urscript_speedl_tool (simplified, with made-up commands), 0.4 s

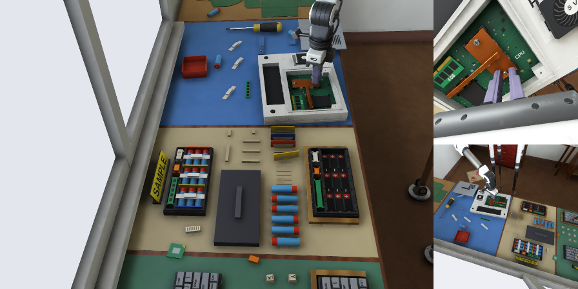R 252 875 1186, -1 100 0, 46 0 89, 13. Base. Camera 1679, -5 69 72, 100 8 0

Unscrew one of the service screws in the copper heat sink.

speedl(in_tool([0.001, -0.001, 0.001, 0.00, 0.01, 2.25]), a=5)
rq_move(225)
set_base([0.000, 0.000, 0.000])
